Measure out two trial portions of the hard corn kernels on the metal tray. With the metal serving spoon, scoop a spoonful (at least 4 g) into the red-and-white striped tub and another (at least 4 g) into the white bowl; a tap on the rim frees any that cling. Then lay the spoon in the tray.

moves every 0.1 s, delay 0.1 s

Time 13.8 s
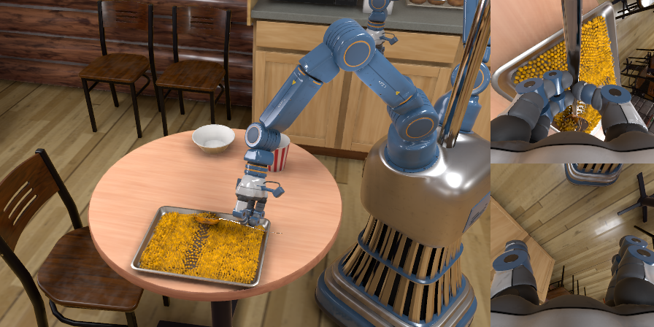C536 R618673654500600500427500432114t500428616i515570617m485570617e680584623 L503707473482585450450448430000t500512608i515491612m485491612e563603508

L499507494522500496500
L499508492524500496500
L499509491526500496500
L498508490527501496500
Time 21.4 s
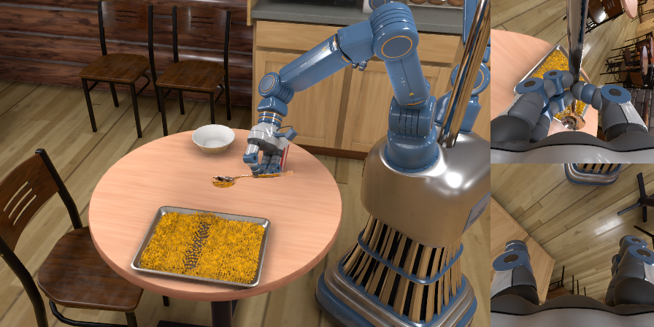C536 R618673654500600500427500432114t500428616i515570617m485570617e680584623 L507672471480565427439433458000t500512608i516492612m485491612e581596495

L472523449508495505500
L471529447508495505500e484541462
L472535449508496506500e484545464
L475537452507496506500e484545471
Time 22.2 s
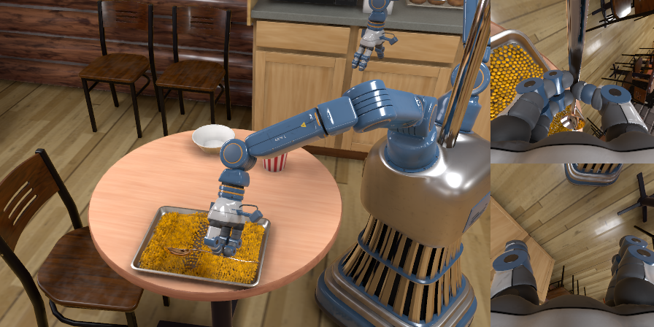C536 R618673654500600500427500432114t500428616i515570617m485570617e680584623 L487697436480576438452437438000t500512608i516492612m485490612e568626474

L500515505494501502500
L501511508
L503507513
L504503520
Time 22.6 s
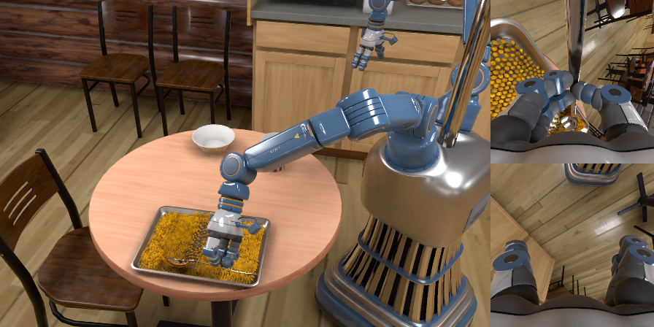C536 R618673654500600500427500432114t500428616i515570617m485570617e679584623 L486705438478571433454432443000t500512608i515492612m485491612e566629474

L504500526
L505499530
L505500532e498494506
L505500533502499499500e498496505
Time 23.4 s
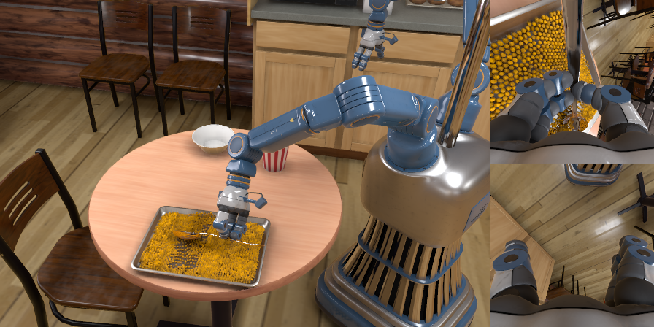C536 R618673654500600500427500432114t500428616i515570617m485570617e680584623 L491706462479572434454433442000t500512608i515491612m485491612e564623479

L504501526504500499500
L503501521506500499500
L502503513509500498500e504500496
L502504506513500497500e508502491
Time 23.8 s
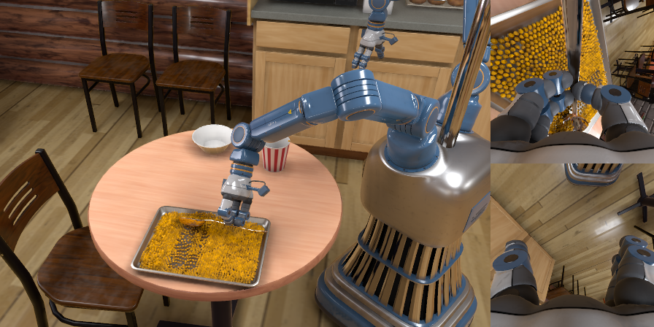C536 R618673654500600500427500432114t500428616i515570617m485570617e679584623 L493706474479577440453438437000t500512608i515491612m485491612e564621481

L501505501517500497500
L500505498519500497500
L499506495522500497500
L499508493524500496500
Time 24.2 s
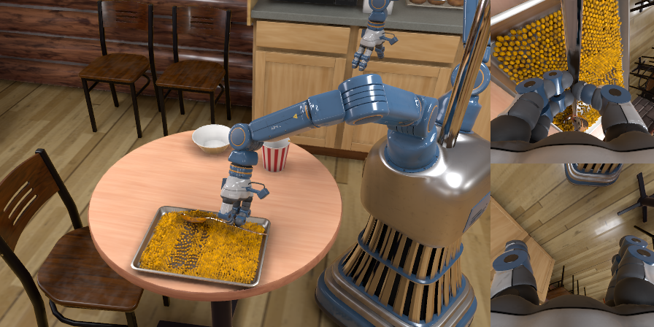C536 R618673654500600500427500432114t500428616i515570617m485570617e680584623 L493708475483589458451455425000t500512608i515491612m485491612e567622477

L498508491525501496500e510528476
L498508490527501496500
L499505488526500496500
L499500488524500497500
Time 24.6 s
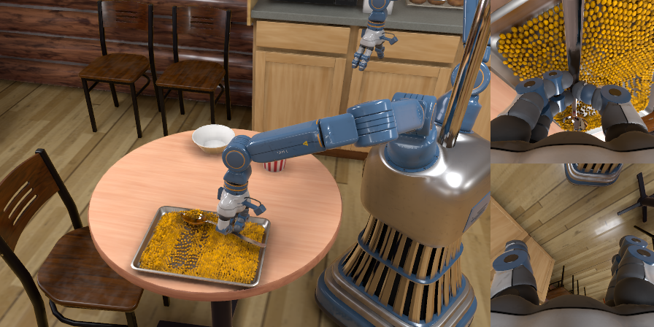C536 R618673654500600500427500432114t500428616i515570617m485570617e679584623 L492712470491600499449495414000t500512608i515491612m485491612e571637466

L498490498517502498500
L498481512508504499500
L497473528503507499500
L497471540501510499500
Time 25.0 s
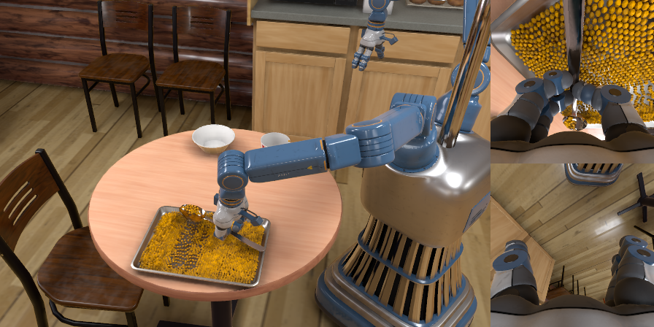C536 R618673654500600500427500432114t500428616i515570617m485570617e680584623 L491708471495598520446514417000t500512608i515491612m485491612e570641465

L496475547501511500500e493486510
L496482548500511500500e492491510
L496489550499512500500
L495492553497513500500
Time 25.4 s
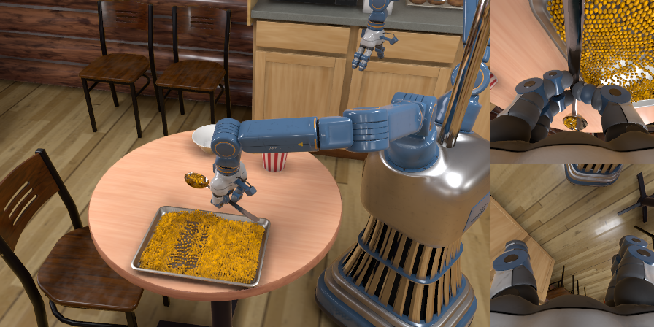C536 R618673654500600500427500432114t500428616i515570617m485570617e680584623 L490697492499598521432515428000t500512608i515491612m485491612e566634471

L495493555496513500500
L495493554495512501500
L496495551495512501500
L497497548495511501500e481499522
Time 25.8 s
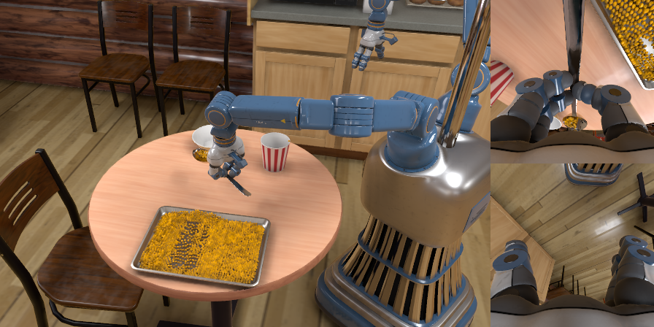C536 R618673654500600500427500432114t500428616i515570617m485570617e680584623 L489694516502599514420510441000t500512608i515491612m485491612e558631482

L496499545494510502500e482501522
L496502542494510503500
L497502535495509502500
L498501525496506502500
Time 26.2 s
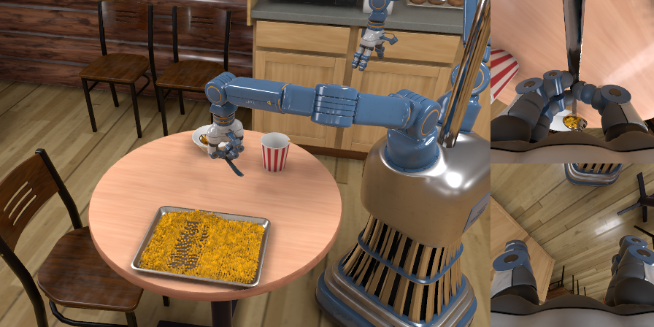C536 R618673654500600500427500432114t500428616i515570617m485570617e680584623 L488695536501600505411503454000t500512608i515491612m485491612e550631492

L499501513498503501500
L500500505
hold
hold
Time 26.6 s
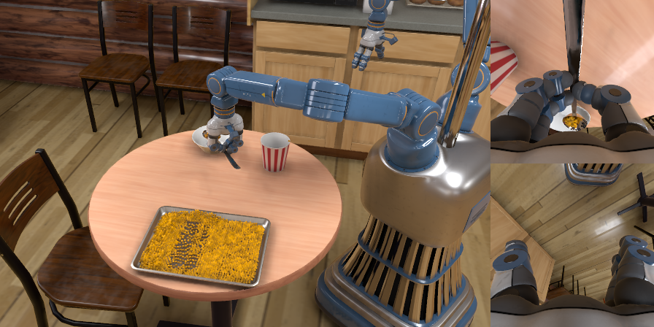C536 R618673654500600500427500432114t500428616i515570617m485570617e680584623 L487695541500600502409501458000t500512608i515491612m485491612e549631494

hold
L501496502494500503500
L502492505487501505500
L503488509481501507500
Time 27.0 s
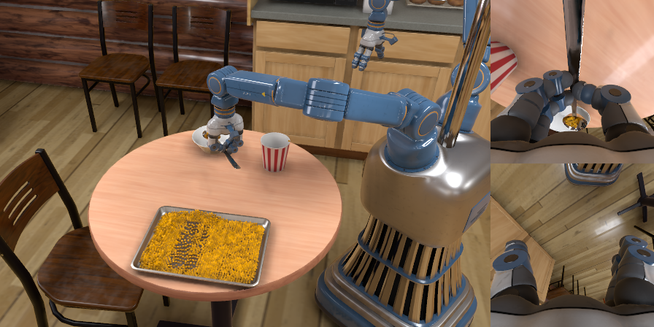C536 R618673654500600500427500432114t500428616i515570617m485570617e679584623 L487695541499600498409498458000t500512608i515491612m485491612e549630495

L504486511478500508500
L506484514476500509500e494487532
L507483517475500510500e492492535
L507484520475500510500e491496539
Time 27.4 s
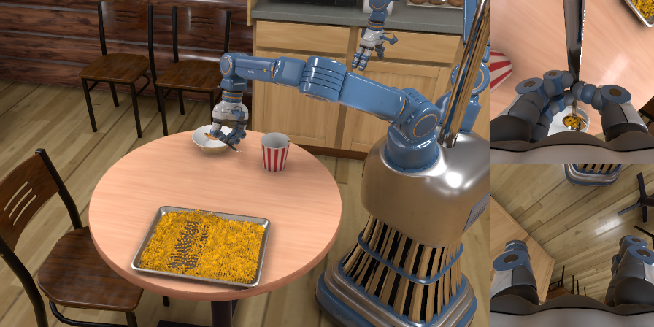C536 R618673654500600500427500432114t500428616i515570617m485570617e680584623 L490688547485592463411471464000t500512608i515491612m485491612e547622511

L508485522475500509500
L509486524475500509500e492500548
L510487525475500510500e496498552
L510490524476500509500e499500553
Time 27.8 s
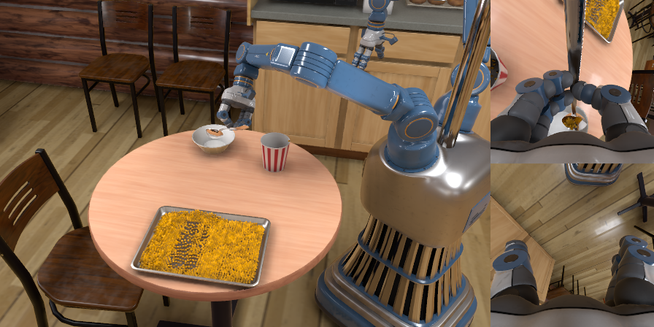C536 R618673654500600500427500432114t500428616i515570617m485570617e680584623 L493682557472568432418446480000t500512608i515492612m485491612e544621532

L509492522479500508500e502502549
L507494519482500507500e503505543
L506496516485500506500e503506535
L505498511490500504500e503505525
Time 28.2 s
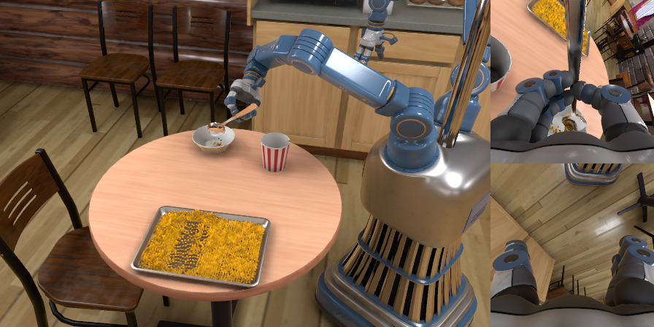C536 R618673654500600500427500432114t500428616i515570617m485570617e680584623 L497679565466543417425434497000t500512608i515492612m485491612e545622547

L503499506494500502500e503502515
L501499502497500501500
hold
hold
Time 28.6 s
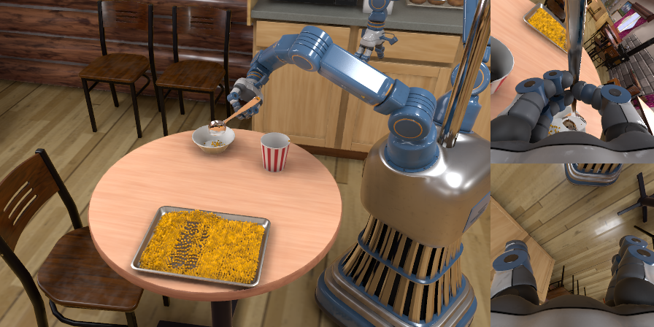C536 R618673654500600500427500432114t500428616i515570617m485570617e680584623 L498679568464532412428431504000t500512608i515492612m485491612e547623554

hold
L499496491501499500500e504491495
L498492481503499500500e507482490
L496491470504498501500e510477485
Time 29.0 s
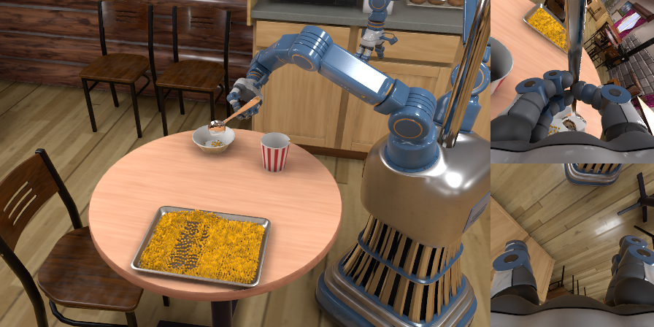C536 R618673654500600500427500432114t500428616i515570617m485570617e680584623 L498678565465533412428431503000t500512608i515492612m485491612e548620552

L495494462506497501500e512475483
L493499452507496500500e512476476
L492501442509495501500
L491503434510494502500
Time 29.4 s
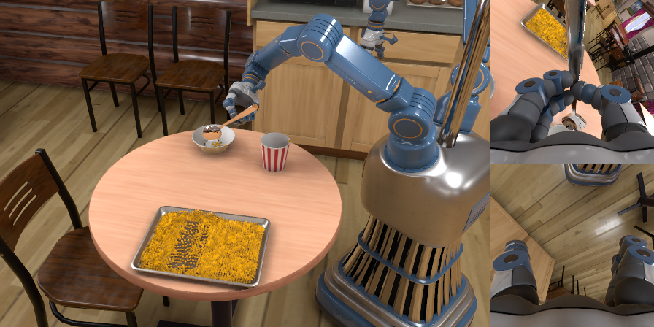C536 R618673654500600500427500432114t500428616i515570617m485570617e680584623 L495676551468540414428431495000t500512608i516492612m485491612e552612546

L491504430510494502500
L492504432510495502500
L492504435510495502500
L492505436509495503500
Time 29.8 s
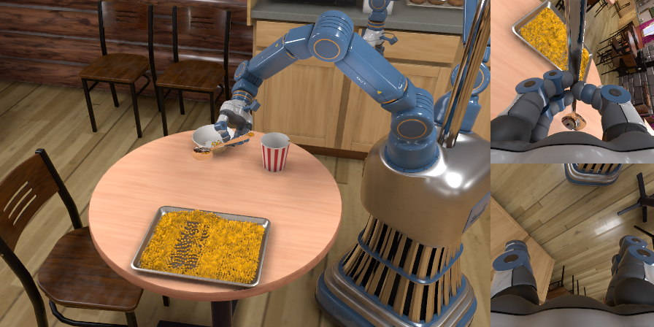C536 R618673654500600500427500432114t500428616i515570617m485570617e680584623 L490678521474552418431431479000t500512608i516492612m485491612e556605529

L491506436509495503500
L491506437509495504500
L492506437508495504500
L492507438508495504500
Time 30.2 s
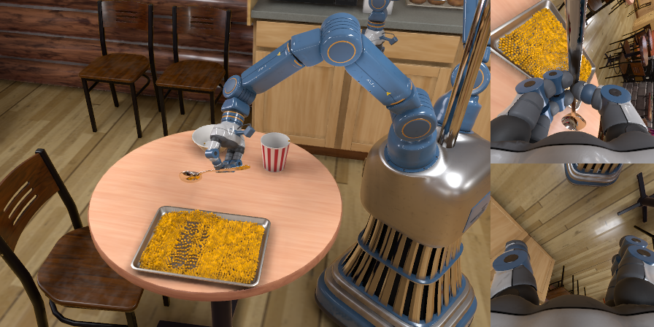C536 R618673654500600500427500432114t500428616i515570617m485570617e680584623 L485681490479563425437433462000t500512608i516492612m485491612e559604515

L492508439508495504500e499509475
L492513436508495505500
L491518432508495506500
L491522434508496506500
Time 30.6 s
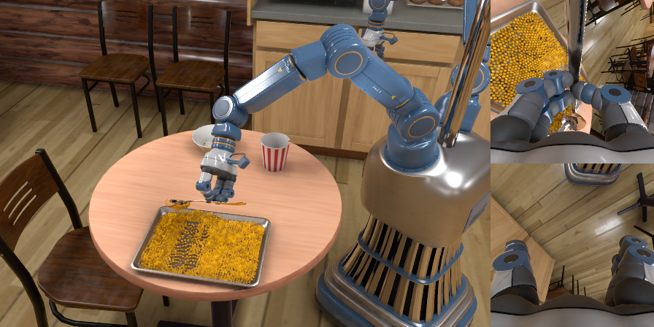C536 R618673654500600500427500432114t500428616i515570617m485570617e679584623 L481685465480569431443434450000t500512608i516492612m485491612e558607507

L492525440507496505500
L494525455505497504500
L496524471503498503500
L498521488498499503500
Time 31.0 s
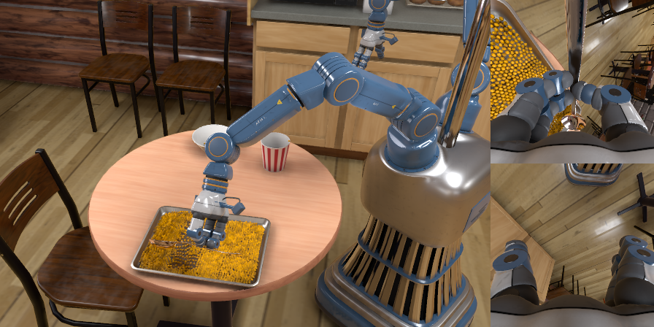C536 R618673654500600500427500432114t500428616i515570617m485570617e680584623 L477697438480575437451437440000t500512608i516492612m485491612e553622495

L499519500494500502500
L500515508495500501500
L502511511
L503506515
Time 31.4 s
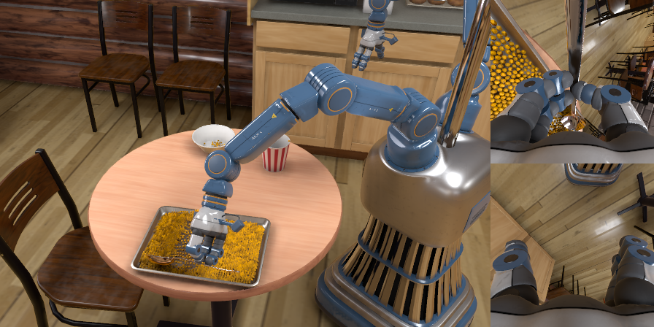C536 R618673654500600500427500432114t500428616i515570617m485570617e680584623 L477704438478571433453432443000t500512608i515492612m485491612e550625497

L504502521
L505500528
L505500531
L505500533501500499500
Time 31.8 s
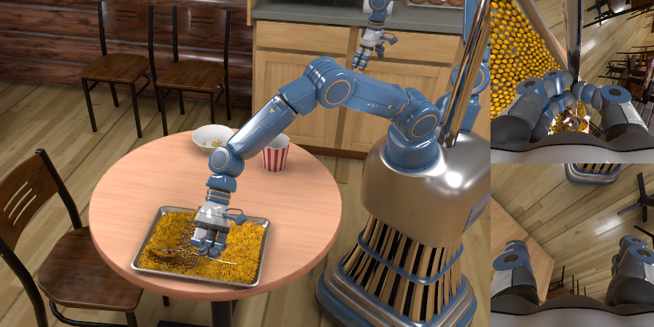C536 R618673654500600500427500432114t500428616i515570617m485570617e679584623 L479705448478571433454432443000t500512608i515491612m485491612e551620503

L505500533502500499500
L506500533e503491508
L506500532
L505501532501500500500
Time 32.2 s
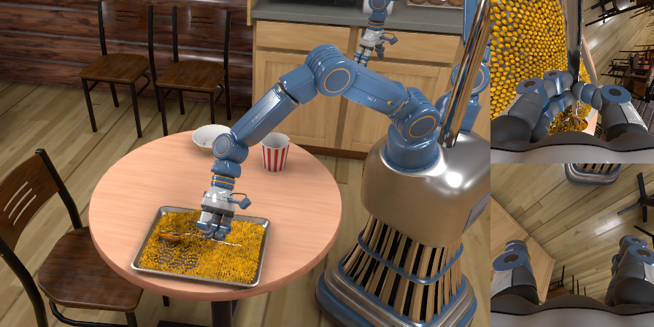C536 R618673654500600500427500432114t500428616i515570617m485570617e679584623 L481705461478572434453433442000t500512608i515491612m485491612e552617506

L504501529502500500500
L504501524504500499500
L504502519507500498500
L502503512511500498500
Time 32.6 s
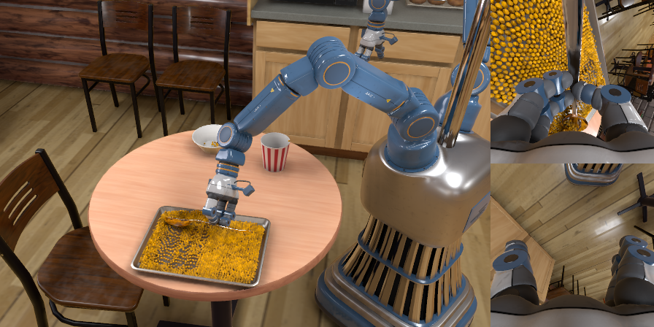C536 R618673654500600500427500432114t500428616i515570617m485570617e680584623 L483706473479574436453435440000t500512608i515491612m485491612e552614510

L501504505515500497500
L500505499518500497500
L500506496520500497500
L499507494522500496500
